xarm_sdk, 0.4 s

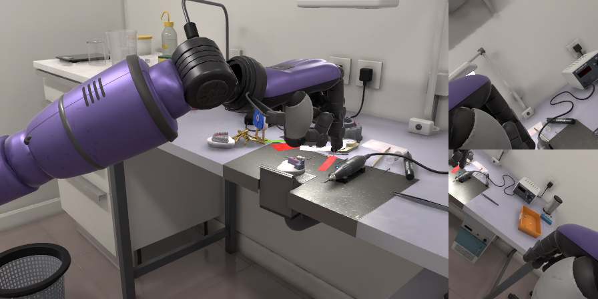R 757 -108 183, 0 0 -100, 100 0 0, 168, tips 26 -18 216, 37 182 218, 7 183 219, -22 184 213, -49 181 180. L 1167 329 88, 57 -4 -82, -82 6 -57, 0, tips 37 -77 140, 31 -82 217, 10 -76 130, -18 -70 116, -39 -68 104. Camera 474 -143 352, 61 72 -33, 76 -65 -1
right.set_servo_cartesian([757.0, -108.3, 182.7, 180.0, 0.1, 89.9])
right.set_gripper_position(850)
right.move_thumb(26.2, -18.4, 216.2)
right.move_index(36.9, 182.3, 218.3)
right.move_middle(6.9, 183.1, 219.3)
right.move_ring(-21.9, 183.8, 212.8)
right.move_little(-49.1, 180.7, 180.0)
left.set_servo_cartesian([1167.2, 328.9, 87.7, -145.2, 0.3, -94.1])
left.set_gripper_position(0)
left.move_thumb(36.6, -77.1, 140.4)
left.move_index(30.5, -81.8, 217.3)
left.move_middle(10.4, -75.8, 129.8)
left.move_ring(-17.7, -70.0, 115.7)
left.move_little(-38.8, -67.7, 104.0)

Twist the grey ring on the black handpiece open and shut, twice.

right.set_servo_cartesian([756.9, -108.0, 183.0, 180.0, 0.0, 89.9])
left.set_servo_cartesian([1173.6, 327.3, 85.0, -142.7, 0.0, -94.1])
left.move_thumb(36.4, -77.1, 140.7)
left.move_index(30.1, -83.6, 218.7)
left.move_middle(10.4, -75.8, 129.7)
left.move_ring(-17.6, -70.0, 115.6)
